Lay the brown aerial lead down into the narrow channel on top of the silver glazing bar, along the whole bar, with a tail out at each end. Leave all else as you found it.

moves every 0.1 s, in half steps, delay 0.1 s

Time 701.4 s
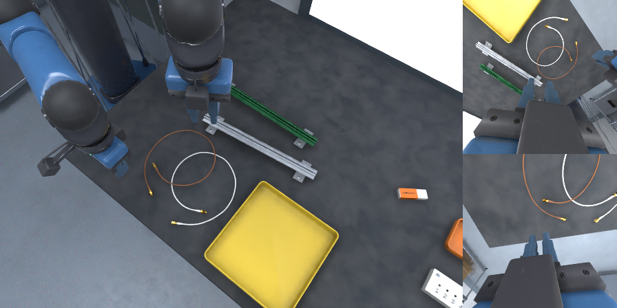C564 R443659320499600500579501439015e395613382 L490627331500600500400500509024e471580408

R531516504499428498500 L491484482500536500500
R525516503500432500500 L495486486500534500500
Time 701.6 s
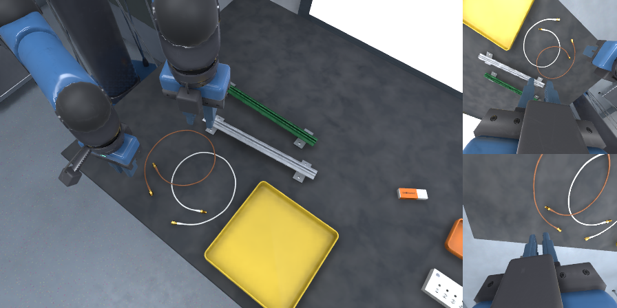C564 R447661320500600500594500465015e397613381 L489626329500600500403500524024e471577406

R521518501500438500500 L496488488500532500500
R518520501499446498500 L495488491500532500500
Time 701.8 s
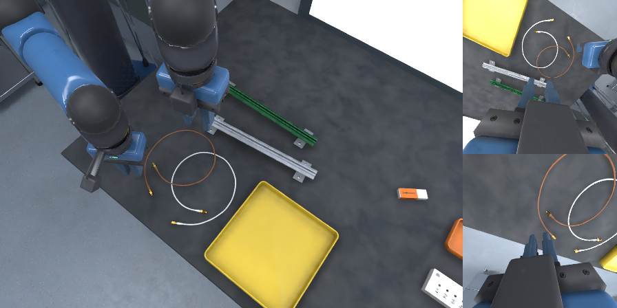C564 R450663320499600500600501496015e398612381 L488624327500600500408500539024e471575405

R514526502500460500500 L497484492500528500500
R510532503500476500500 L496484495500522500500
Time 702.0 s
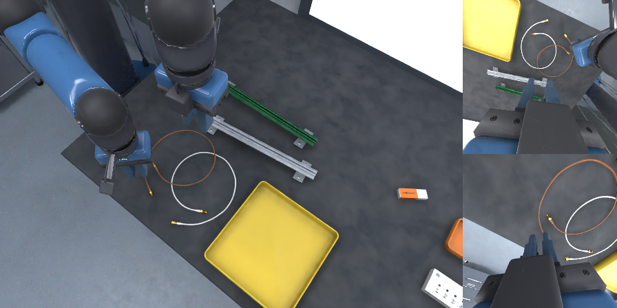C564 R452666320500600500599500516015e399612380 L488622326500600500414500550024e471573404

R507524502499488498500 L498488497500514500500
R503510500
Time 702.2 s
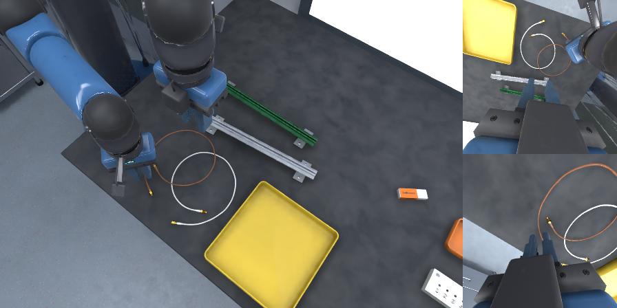C564 R453669321499600500598501522015e400612380 L487621326500600500417500556024e471572403

hold
hold
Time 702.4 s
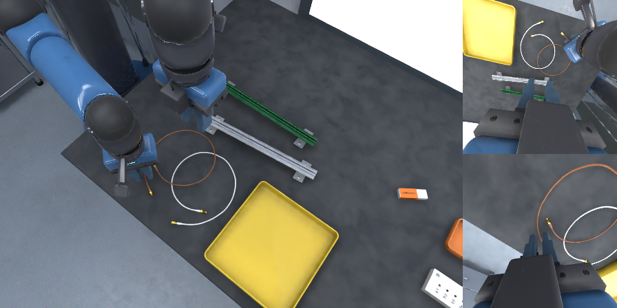C564 R453670321500600500597500524015e400612380 L487620325500600500418500558024e471571403

R498498501500500500503
R498502501500498500500
R498506501500496500500
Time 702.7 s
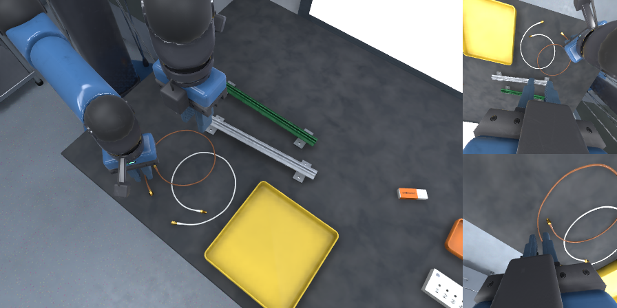C564 R453670321500600500597500524015e400612380 L487620325500600500418500557024e471571403

R498510501501496502500
R500510500501496502500
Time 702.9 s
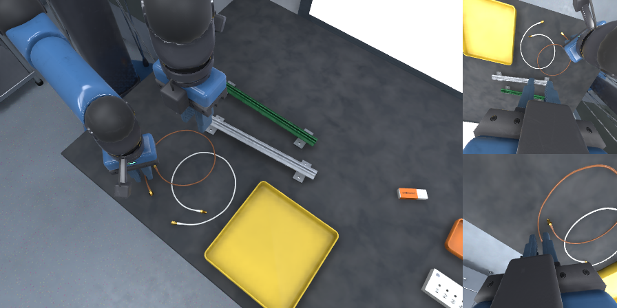C564 R453671321500600500597500525015e400612380 L487620325500600500418500557024e471572403

R500510500500496500500
R500510500500496497500
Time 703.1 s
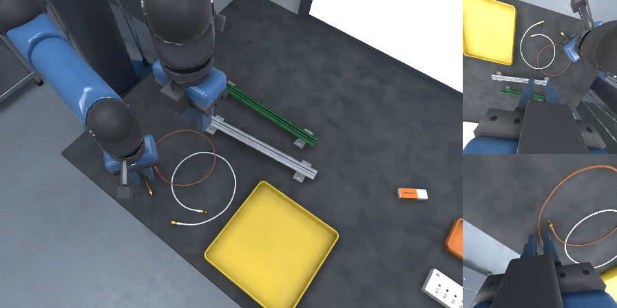C564 R453672321499600500596501527018e400611380 L487620325500600500418500557024e471572403

R500510500
R500510500500498500500
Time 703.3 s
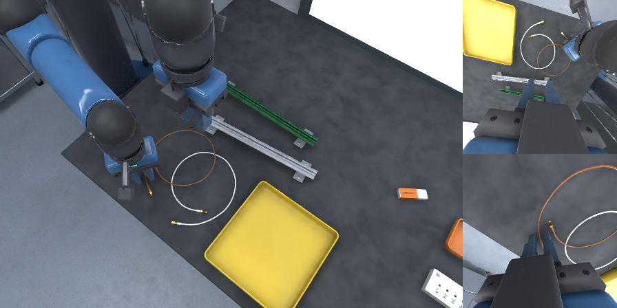C564 R453674321500600500596500529018e400612380 L487620325500600500418500557024e471572403

R500508500
R500508500
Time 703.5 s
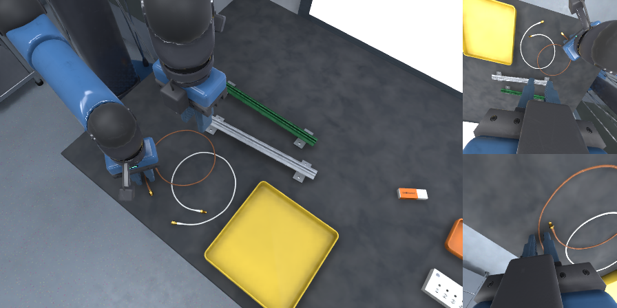C564 R453675321500600500596500529018e400612380 L487620325500600500418500557024e471572403

R500508500
R500508500
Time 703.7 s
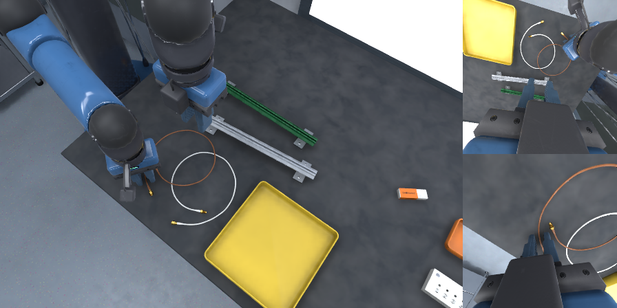C564 R453676321500600500596500529018e400612380 L487620325500600500418500557024e471572403

R500500500
hold
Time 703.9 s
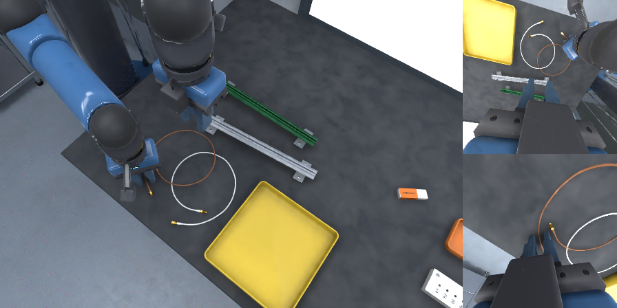C564 R453676321500600500596500529018e400611380 L487620326500600500418500557024e471571403

hold
hold
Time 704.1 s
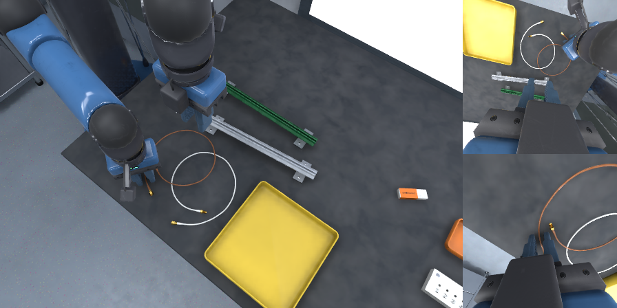C564 R453676321500600500596500529018e400611380 L487620325500600500418500557024e471572403

R500500500
hold
R500500500500500500482
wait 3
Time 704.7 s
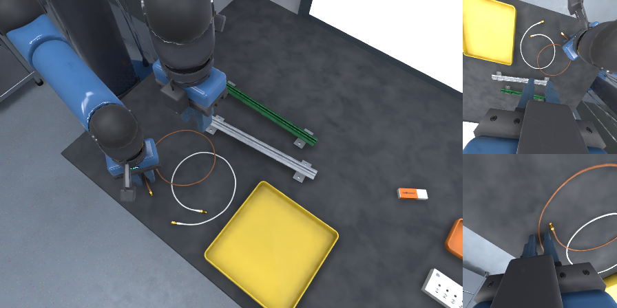C564 R453676321500600500596500529018e400612380 L487620325500600500418500557024e471572403

hold
hold
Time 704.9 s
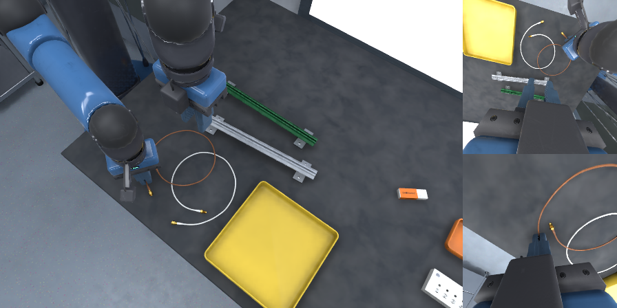C564 R453676321500600500596500529002e400611380 L487620325500600500418500557024e471572403

R500496500 L499496498500502500500
R497474500495504496500 L497474492500512500500
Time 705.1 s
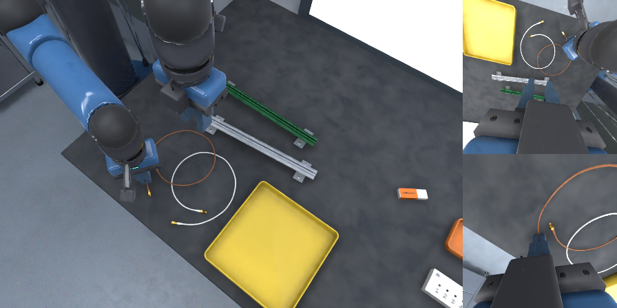C564 R453676321500600500596500529001e400612380 L487620325500600500418500557024e471572403

R494452499488506491500 L493452485500522500500
R489448496477514480500 L490454480500532500500
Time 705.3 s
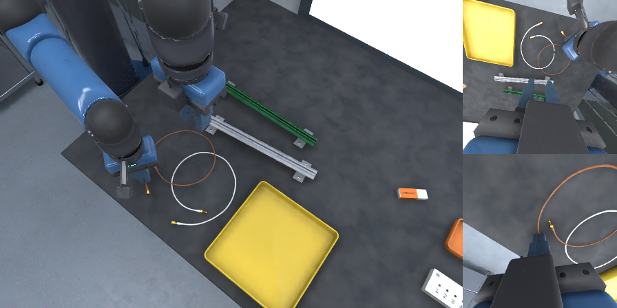C564 R453673320501600499596499528001e399612381 L487618324500600500420500561024e471570402

R485452491464520467500 L487472480500540500500
R482464493463520465500 L489494483500540500500
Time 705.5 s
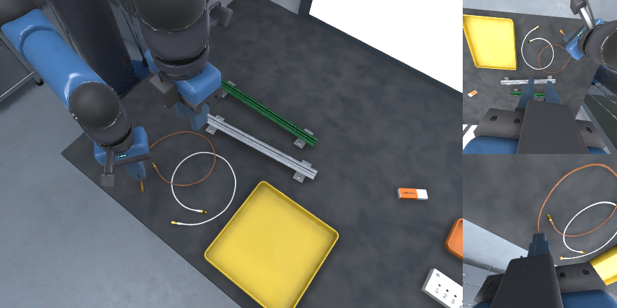C564 R452668320508599490597495523001e394614386 L486613322500600500428500570024e470565400

R481476495467520467500 L495512486498534501500
R481486495476514473500 L498526491498524501500
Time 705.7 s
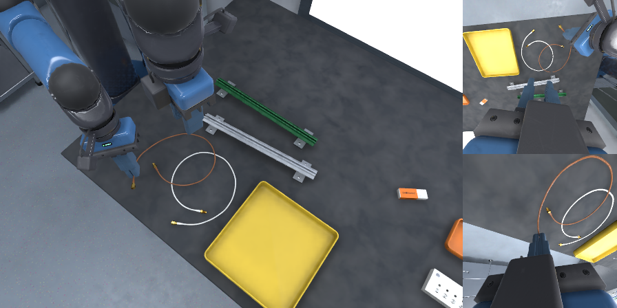C564 R450663319522593472597482516001e387617394 L485612320500600501443499582024e470562398

R482492496484508482500 L500530497499512498500
R489496499491506492500 L502520499
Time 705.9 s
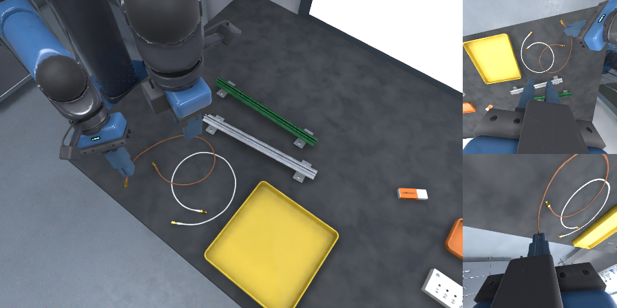C564 R447661319529588464596474514001e381618400 L484616319500600500449500586024e470560397

R497500500498502497500 L499506498500502500500
R500500500
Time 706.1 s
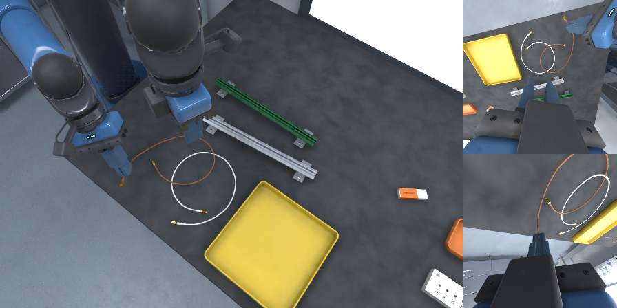C564 R447661318531587461595472512001e379618403 L485617319500600500450500587024e470561398

hold
L501500502
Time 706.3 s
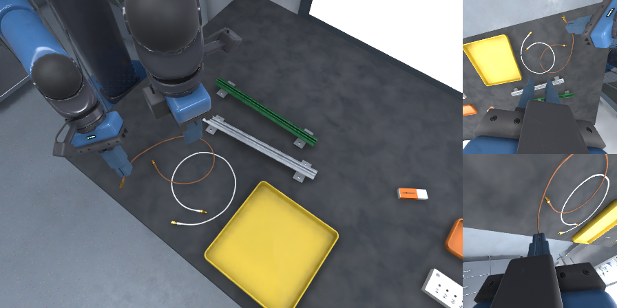C564 R447661318531587461595471513001e379618403 L484617319500600500451500587024e470561397

L501502502
L500504500
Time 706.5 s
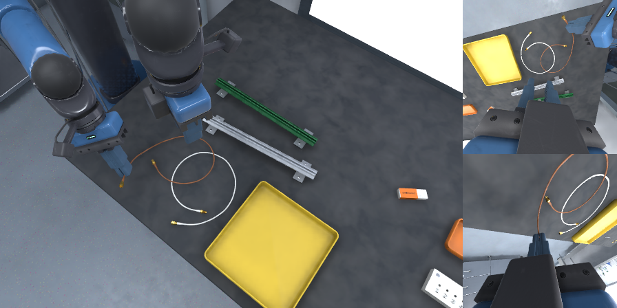C564 R447661318531587461595472513001e378618403 L485617319500600500451500587024e470561397

Re502510499 L500508500e500510500
R500498500 L500510500e500516500
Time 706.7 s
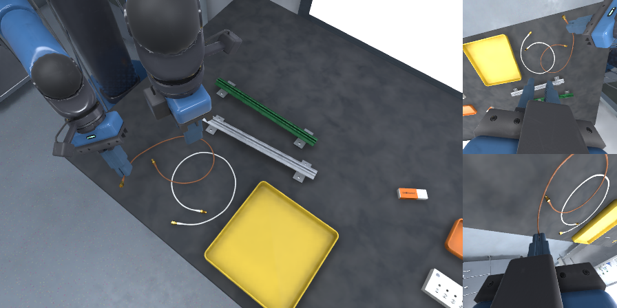C564 R447661318531587461595472513001e378618403 L485618319500600500451500587024e470561397

Re502518499 L500516500e501522502
Re503520498 L500518500e500522500
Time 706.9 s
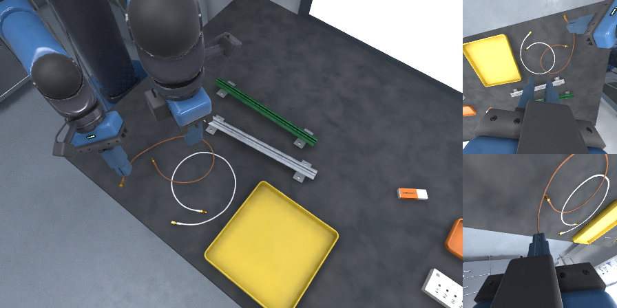C564 R446661318531587461595472513001e379620403 L484619319500600500451500587024e470563397

Re503522498 L498524501e500526500
Re502526496 L500526500e500528500
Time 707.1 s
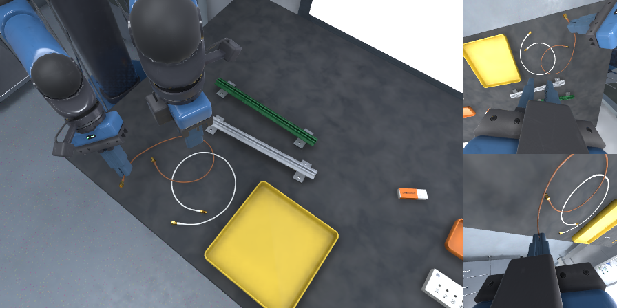C564 R447661318531587461595472513001e379623403 L485622319500600500451500587024e470565397

Re504530495 L500528500e500530500
Re505532494 L500530500e500534500
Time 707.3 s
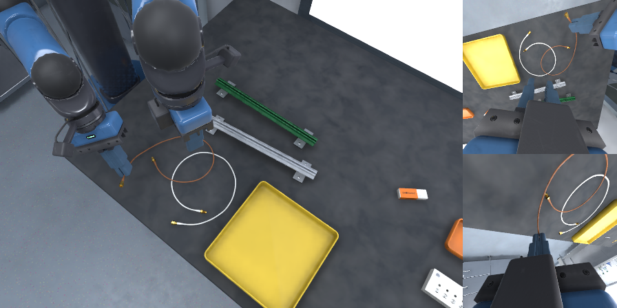C564 R446661318531587461595472513001e379626402 L484625319500600500451500587024e470568397

Re507534492 L500534500e500538500
Re507538492 L500538500e500540500
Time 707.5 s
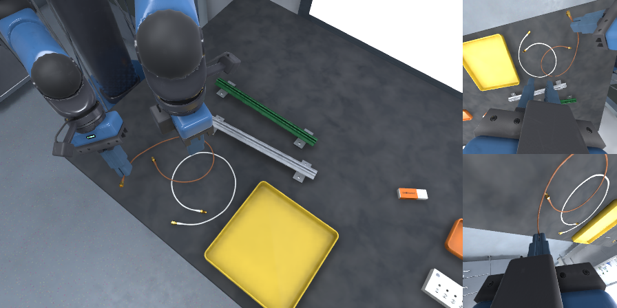C564 R447661318531587461595471513001e380629402 L484628319500600500451500587024e470572397

Re508540491 L500540500e500542500
Re509540488 L500540500e500542500
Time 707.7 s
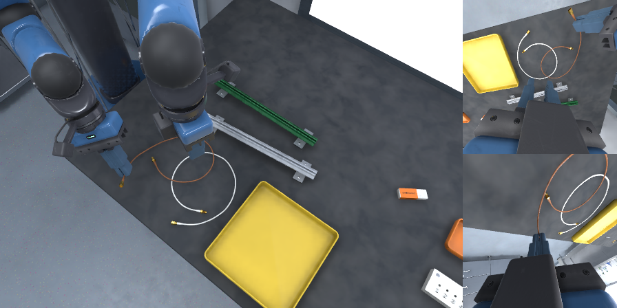C564 R447661318531587461595471513001e380634401 L484633319500600500451500587024e470576397

R500498500e510540487 L500542500e500542500
Re512540486 L500542500e500542500
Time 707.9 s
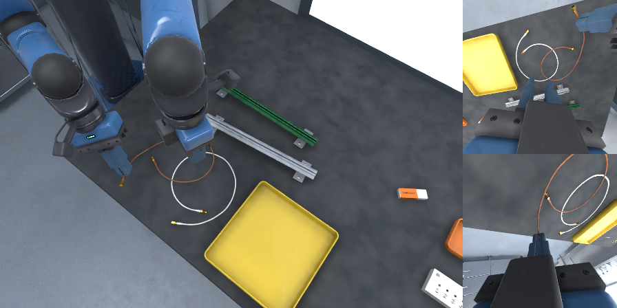C564 R447661318531587461595471513001e381638400 L484638319500600500451500587024e470581397

Re512540486 L500542500e500544500
Re513540485 L500542500e500544500
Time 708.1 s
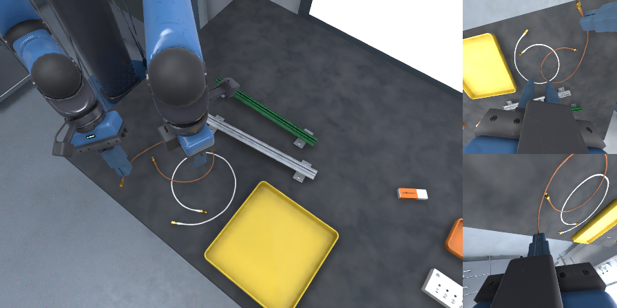C564 R446661318531587461595472513001e383643398 L484643319500600500451500587024e470585397

Re515538483 L500542500e500544500
Re514538482 L500542500e500544500
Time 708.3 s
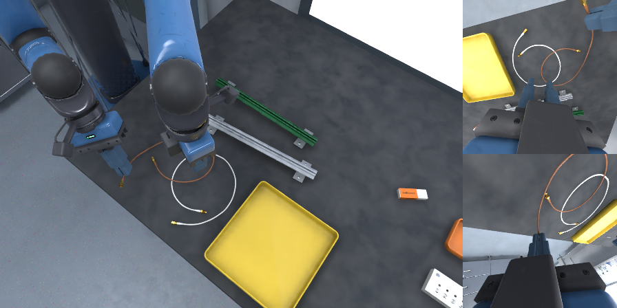C564 R447661318531587461595471513001e384647396 L485648319500600500451500587024e470590397

Re515538481 L500542500e500544500
Re515538481 L498540501e500544500
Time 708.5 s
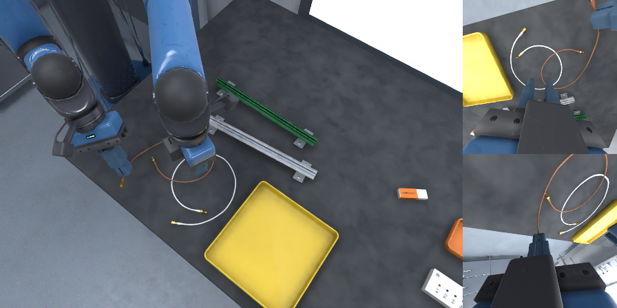C564 R447661318531587461595471513001e386652394 L485653319500600500451500587024e470595397

Re515534481 L500536500e500542500
R500500500e514532482 L500534500e500538500
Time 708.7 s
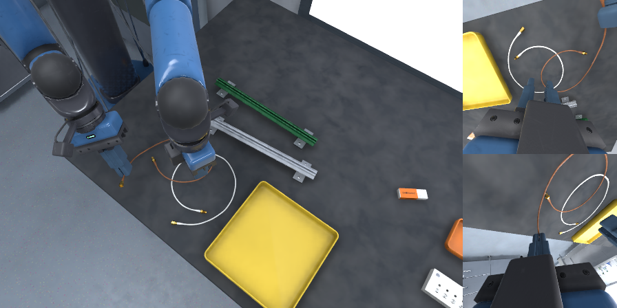C564 R447661318531587461595471513001e387656392 L484658319500600500451500587024e470600397

Re515528483 L500532500e500534500
Re513524485 L500530500e500532500
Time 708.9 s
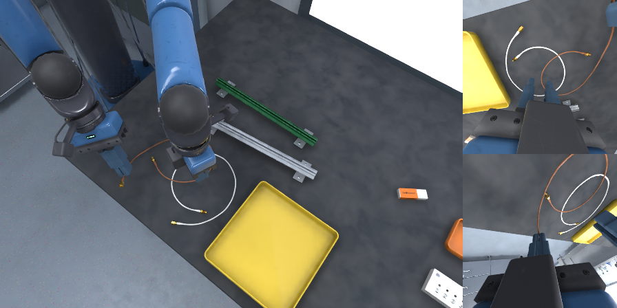C564 R447661318531587461595471513001e389660390 L484662319500600500451500587024e470604397

Re512522486 L500526500e500528500
Re510518487 L501524502e500526500
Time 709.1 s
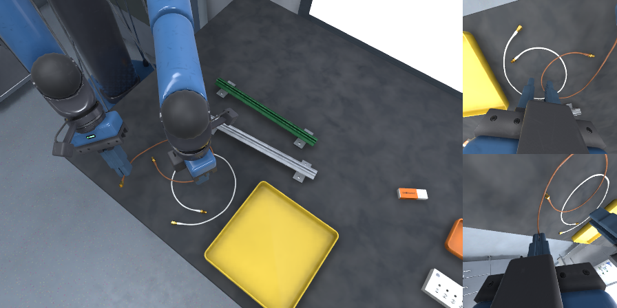C564 R447661318531587461595471513001e391662388 L484664319500600500451500587024e470607397

Re510516490 L500520500e500522500
R500500500 L498516501e500518500
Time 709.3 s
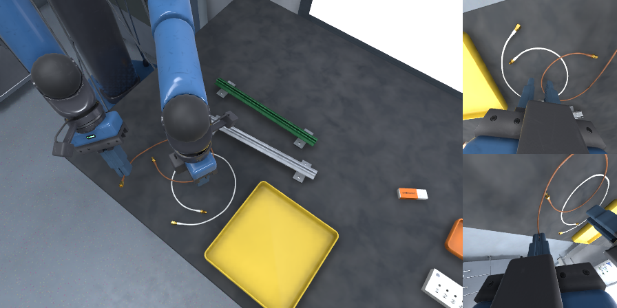C564 R446661318531587461595472513001e392665387 L485667319500600500451500587024e470610397

L498512501e500514500
R500502500 L500508500
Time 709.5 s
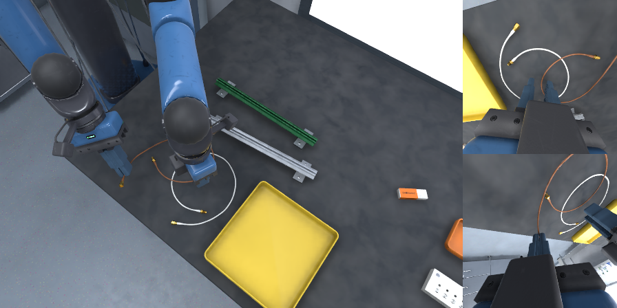C564 R447661318531587461595472513001e393666385 L484669319500600500451500587024e470612397

L500504500
hold
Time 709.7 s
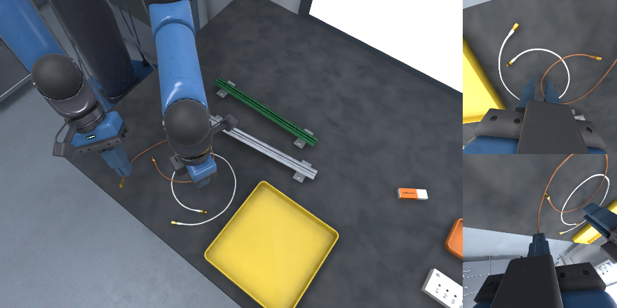C564 R447661318531587461595472513001e393667385 L485670319500600500451500587024e470613397

hold
L498500501500502500500
L491504502500512500500
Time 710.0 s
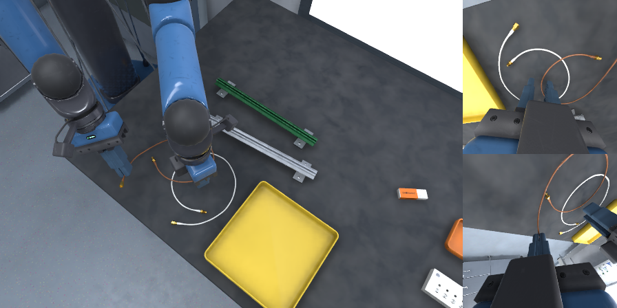C564 R447661318531587461595472513001e393667385 L484670319500600500451500587024e470613397

L482508503500524500500
L484514502500522500500
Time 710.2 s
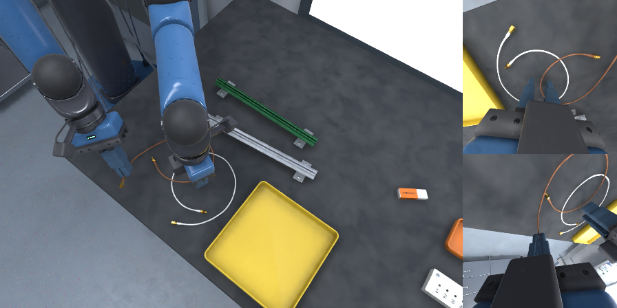C564 R447661318531587461595472513001e393667385 L483670319500600500457500590024e469614398

L491520502498512501500
L497522502
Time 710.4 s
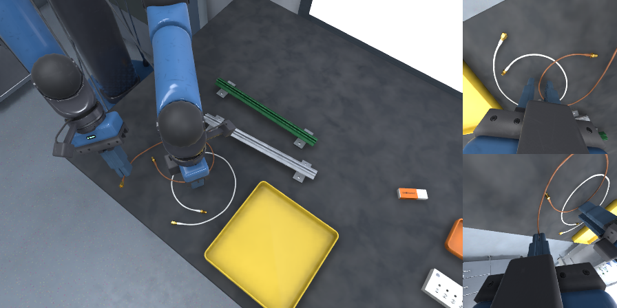C564 R446661318531587461595472513001e393667385 L482672319500600500463500593024e468615398

L500518500500502500500
L502512499
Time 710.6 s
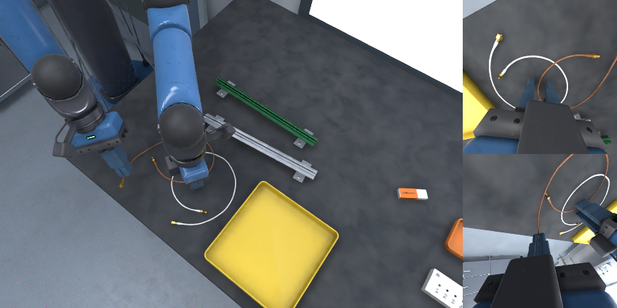C564 R447661318531587461595472513001e393667385 L481675319500600500464500593024e468616398

L500506500
L500504500
